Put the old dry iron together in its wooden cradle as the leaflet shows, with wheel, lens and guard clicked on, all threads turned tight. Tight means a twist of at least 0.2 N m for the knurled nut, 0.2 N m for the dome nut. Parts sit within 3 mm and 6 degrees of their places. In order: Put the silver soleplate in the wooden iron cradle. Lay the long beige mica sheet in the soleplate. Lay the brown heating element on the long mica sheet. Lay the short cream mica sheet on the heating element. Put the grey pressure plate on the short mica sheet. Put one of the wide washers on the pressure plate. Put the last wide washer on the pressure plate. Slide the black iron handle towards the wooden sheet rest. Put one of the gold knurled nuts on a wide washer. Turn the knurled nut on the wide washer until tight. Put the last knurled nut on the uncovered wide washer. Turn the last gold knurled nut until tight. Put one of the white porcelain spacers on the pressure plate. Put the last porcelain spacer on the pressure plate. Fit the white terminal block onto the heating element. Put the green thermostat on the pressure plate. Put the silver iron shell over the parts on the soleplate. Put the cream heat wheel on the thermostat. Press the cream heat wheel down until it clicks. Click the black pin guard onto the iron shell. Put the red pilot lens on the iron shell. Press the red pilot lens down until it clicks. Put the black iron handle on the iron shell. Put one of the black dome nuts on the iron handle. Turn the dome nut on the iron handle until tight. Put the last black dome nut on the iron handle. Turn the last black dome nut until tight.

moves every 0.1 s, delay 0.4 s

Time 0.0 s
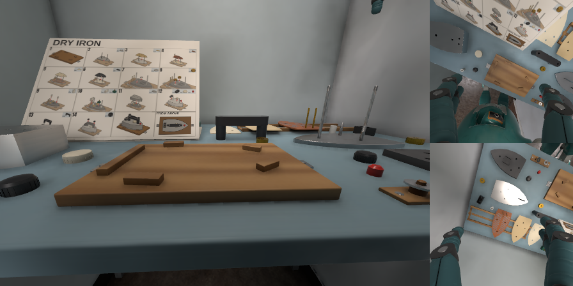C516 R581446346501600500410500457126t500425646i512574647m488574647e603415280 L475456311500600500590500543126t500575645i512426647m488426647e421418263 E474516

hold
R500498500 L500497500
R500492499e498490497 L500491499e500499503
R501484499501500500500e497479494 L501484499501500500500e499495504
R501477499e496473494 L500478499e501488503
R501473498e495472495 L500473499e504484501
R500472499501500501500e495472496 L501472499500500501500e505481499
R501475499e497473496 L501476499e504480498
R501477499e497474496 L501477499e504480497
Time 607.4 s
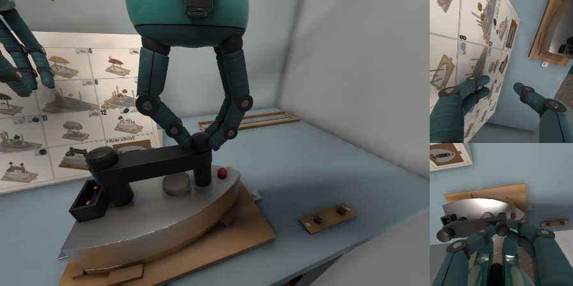C532 R496521287500600500600500502016t500483645i512516646m488516646e562429290 L429511311500600500548500412040t500530646i512473646m488472647e384445251 E492532

R502499501500555500500
R502499501500555500500e490484489
R502499501500555499500
R501498501500555499500
R501499500500555500500
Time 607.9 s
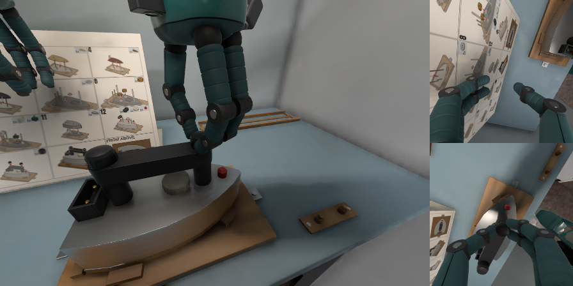C532 R496521288500600500553500415016t500484645i512516646m488517646e559421286 L429511311500600500548500412040t500530646i512473646m488472647e383444251 E492532

R501499500500555500500
R501498500500555500500
R501498501500551500500
R500498501500532500500t500509496i500490497m500490497
hold
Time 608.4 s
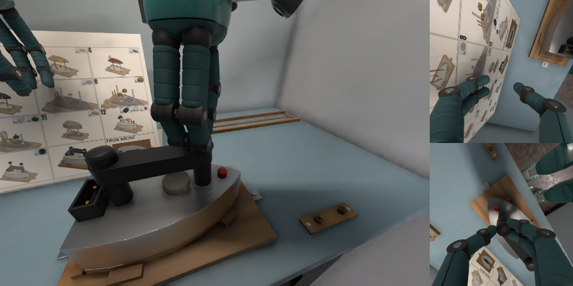C532 R497521288500600500454500411015t500484645i512517646m488517646e552413280 L429511311500600500548500412040t500530646i512473646m488472647e383445251 E492532

hold
hold
R500500500500500500500
hold
hold
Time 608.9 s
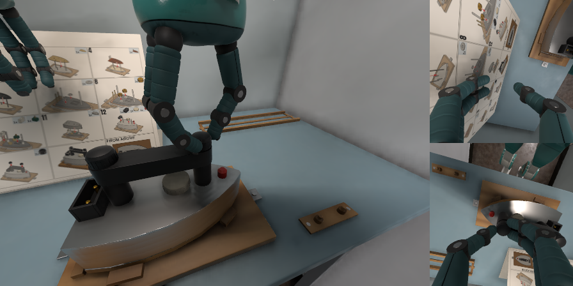C532 R497521288501600500417500444016t500484645i512517646m488517647e548410276 L429511311500600500548500412040t500530646i512473646m488472647e383445251 E492532

hold
R500500500500500500500
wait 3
R500500500500499500500t500509497i500492497m500492497
R500499501500496500500t500504499i500496499m500496499
R500498502500489501500t500499500i500501500m500501500
R500498502500471501500t500499500i500502500m500502500
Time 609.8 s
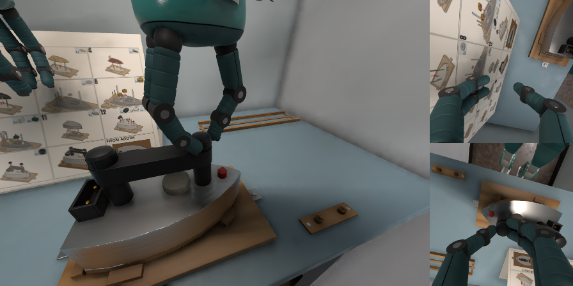C532 R497521287501600500417501444015t500484645i512516646m488517647e547410276 L429511311500600500548500412040t500530646i512473646m488472647e383445251 E492532

R500499501500454500500t500497500i500502500m500503500
R500500500500447500500
R500500500500446500500
R499500500500446500500
R499500499500446500500
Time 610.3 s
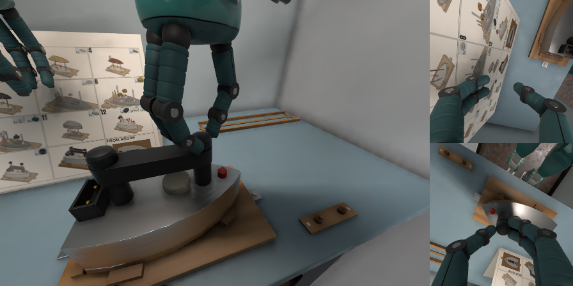C532 R497521288500600500447500415020t500482645i512520647m488519647e552413280 L429511311500600500548500412040t500530646i512473646m488472647e383445251 E492532

R499500499500445500500e509513509
R499500499500445500500t500499500
R499500499500446501500
R500501499500445501500t500499500e507513507
R500501499500445500500t500499500
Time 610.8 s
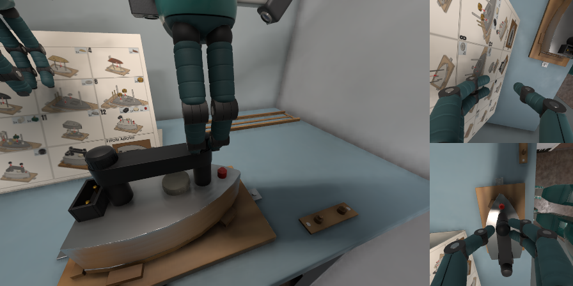C532 R497521288500600500546500411023t500480645i512520647m488520647e559422286 L429511311500600500548500412040t500530646i512473646m488472647e383445251 E492532

R499500499500445500500
R500500499500446501500
R500500499500446501500e505508504
R500500499500446500500
R500500499500445500500
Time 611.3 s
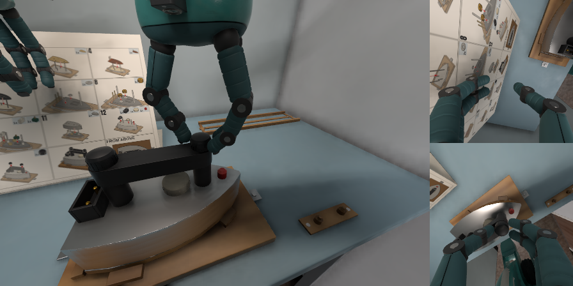C532 R496521288500600500600500494024t500479646i512520647m488520647e562429290 L429511311500600500548500412040t500530646i512473646m488472647e384445251 E492532

R500500500500445501500
R501500500500445501500e504509503
R501500499500446500500
R501500499501446500500
R501500500500445501500e504509503
